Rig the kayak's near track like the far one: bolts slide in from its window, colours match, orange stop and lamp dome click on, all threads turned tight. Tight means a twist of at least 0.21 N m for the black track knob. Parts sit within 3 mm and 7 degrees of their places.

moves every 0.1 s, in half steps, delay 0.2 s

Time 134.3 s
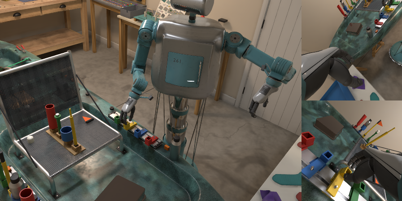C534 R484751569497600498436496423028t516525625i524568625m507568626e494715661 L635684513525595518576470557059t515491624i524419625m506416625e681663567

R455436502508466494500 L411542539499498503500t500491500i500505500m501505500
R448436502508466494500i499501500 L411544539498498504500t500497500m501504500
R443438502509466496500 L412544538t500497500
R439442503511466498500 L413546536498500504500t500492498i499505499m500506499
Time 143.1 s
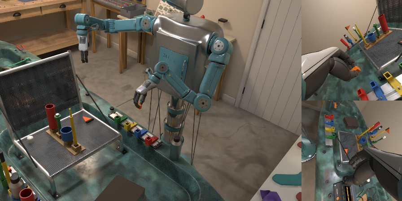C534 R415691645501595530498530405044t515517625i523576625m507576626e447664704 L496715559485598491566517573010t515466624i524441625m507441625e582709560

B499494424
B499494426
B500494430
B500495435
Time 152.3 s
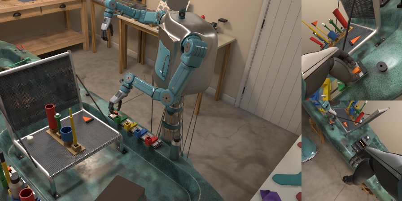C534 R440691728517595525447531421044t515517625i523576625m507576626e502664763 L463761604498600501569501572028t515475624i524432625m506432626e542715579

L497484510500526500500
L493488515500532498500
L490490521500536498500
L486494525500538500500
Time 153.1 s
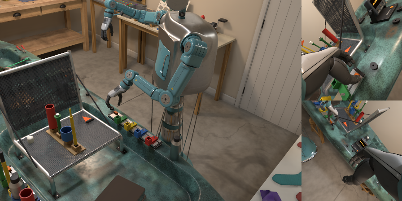C534 R440691728517595525447531421044t515517625i523576625m507576626e502664763 L461755610499600501592500540042t515482624i524425625m506425626e540714573

L486508527500536500500
L488510527500538500500
L488512525500536500500
L490516521500534500500
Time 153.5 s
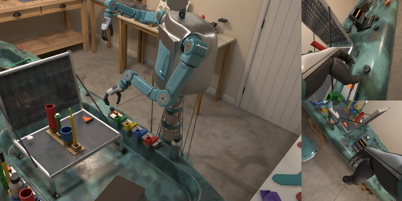C534 R440691728517595526447531421044t515517625i523576625m507576626e502664763 L458756617500600501599500514042t515482624i524425625m506425626e536712570

L491518517500534500500
L495520511500528500500
L498516504500520500500
L500510502502512500500
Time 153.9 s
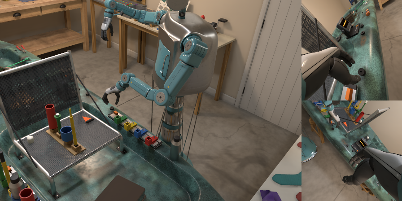C534 R440691728517595525447531421044t515517625i523576625m507576626e502664763 L456759621500600500599500487042t515482624i524425625m506425626e533709567

hold
hold
hold
hold
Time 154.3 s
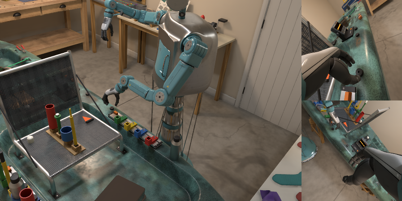C534 R440691728517595525447531421044t515517625i523576625m507576626e502664763 L455761622500600501597500477042t515482624i524425625m506425626e532709566

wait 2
L500510500
L500520502498500500500
L500526502
L500528502
L500526500
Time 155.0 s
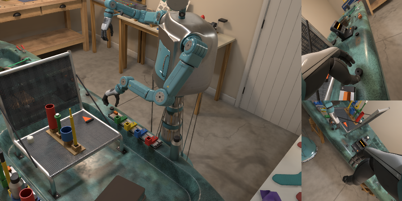C534 R440691728517595525447531421044t515517625i523576625m507576626e502664763 L455763622500600500597500477042t515482624i524425625m506425626e532709566

L500520500
hold
L500504500
hold
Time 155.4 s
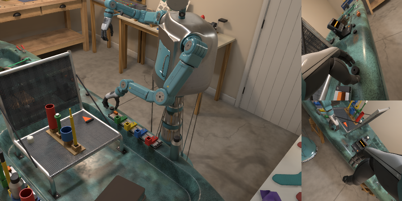C534 R440691728517595525447531421044t515517625i523576625m507576626e502664763 L455769622500600500597500477042t515482624i524425625m506425626e533710568

Lt500494500i500505500m500506500
hold
Li500505500m500506500
Lt500496500i500505500m500506500
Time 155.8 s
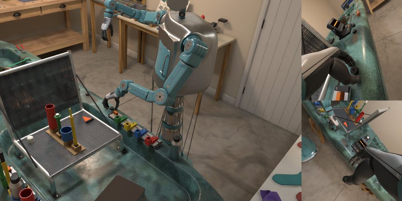C534 R440691728517595525447531421044t515517625i523576625m507576626e502664763 L455769622500600500597500477039t515481624i524426625m506426626e533710568

Lt500496500i500505500m500506500
Li500505500m500506500
Lt500496500i500505500m500503500
Lt500501500i500505500m500500499
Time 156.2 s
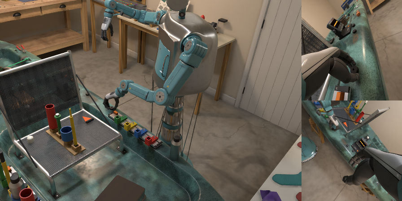C534 R440691728517595525447531421044t515517625i523576625m507576626e502664763 L455769622500600500597500477026t515475624i524433625m506435626e533710568

Lt500499500i500501500m500502499
Lt501494499i500501499m500504499
Lt501489498i499503499m500506499
Lt501489497m500505498
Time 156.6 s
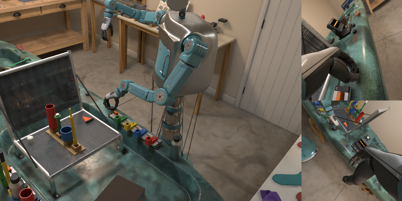C534 R440691728517595525447531421044t515517625i523576625m507576626e502664763 L455769622500600500597500477024t515475625i524437626m506436625e533710568

L500494500t501489498i499505499m500506498
L500482500
L500472500t500490498
L500470500
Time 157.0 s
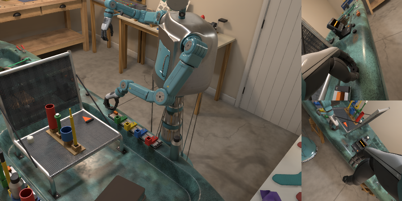C534 R440691728517595525447531421044t515517625i523576625m507576626e502664763 L455769622500600500597500477021t516473624i523436626m507437626e533710568

L500478500e493494491
L500490500
hold
hold
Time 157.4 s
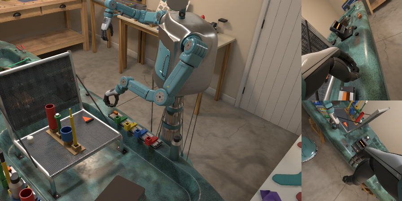C534 R440691728517595525447531421044t515517625i523576625m507576626e502664763 L455763622500600500597500477021t516473625i524437626m507437626e532709566

E508499
E530498
E563496
E595494
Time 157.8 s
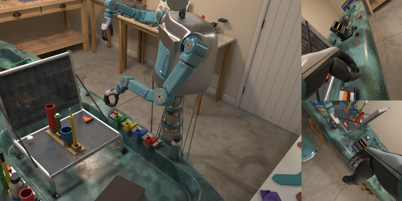C534 R440691728517595525447531421044t515517625i523576625m507576626e502664763 L455763622500600500597500477021t516473625i524437626m507437626e532709566

E617492
E624491
E615492
E590494
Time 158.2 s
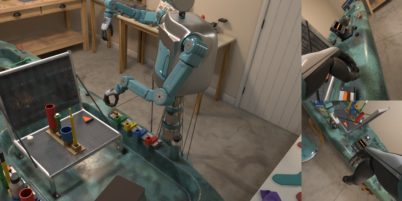C534 R440691728517595525447531421044t515517625i523576625m507576626e502664763 L455763622500600500597500477021t516473625i524437626m507437626e532709566

E555496
hold
hold
hold
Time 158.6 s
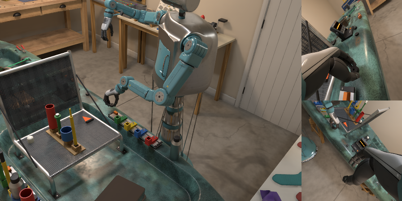C534 R440691728517595525447531421044t515517625i523576625m507576626e502664763 L455763622500600500597500477021t516473625i524437626m507437626e532709566

hold
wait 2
L503484497500506500500
L507466493500512500500
L520452472500518500500
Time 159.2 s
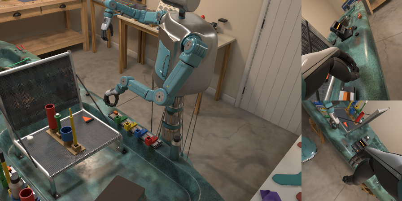C534 R440691728517595525447531421044t515517625i523576625m507576626e502664763 L455763622500600500597500477021t516473625i524437626m507437626e532709566

L537448453500526500500
L553456435499528499500t499489497m499507497
L563466424499528499500
L568476421500526500500
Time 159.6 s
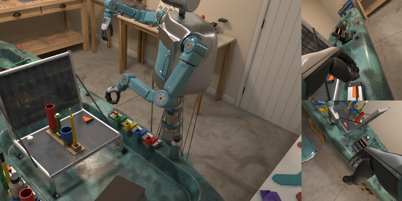C534 R440692728517595525447531421044t515517625i523576625m507576626e502664763 L460753617499600500593501464021t516473625i524437626m507437626e534706556

L571482418501524499500
L574488418500522497500e562444407
L574490418500522497500
L572492420501520499500
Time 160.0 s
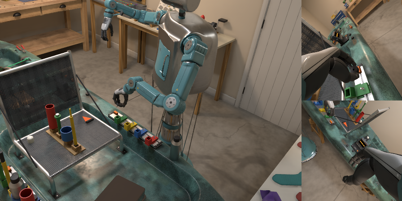C534 R440691728517595525447531421044t515517625i523576625m507576626e502664763 L474747600499600500585501447021t515473624i523437626m506438626e545699535

L572496420501520499500
L574498421499520499500
L574500421499520499500
L574502421501520499500
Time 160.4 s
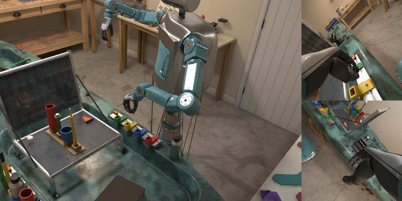C534 R440691728517595525447531421044t515517625i523576625m507576626e502664763 L489746583500600500576501435021t515473624i523437626m506438626e560684519

L574504421501520499500
L575508422500520500500
L574512424500522500500t500490498i500504499m500506498
L568520430499524499500t500492498i500503499m500505498
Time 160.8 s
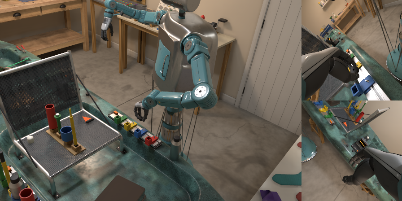C534 R440691728517595525447531421044t515517625i523576625m507576626e502664763 L505746566500600500565500424021t515473624i523437626m506438626e573666510

L559528440499524499500
L540532461500522500500
L520530481500516500500
L505518494500510500500
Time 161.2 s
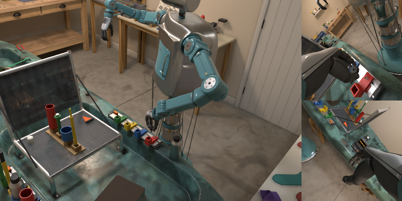C534 R440691728517595525447531421044t515517625i523576625m507576626e502664763 L521751550500600500550500414021t515474624i524437625m506437626e581656509

L501506499
hold
hold
hold
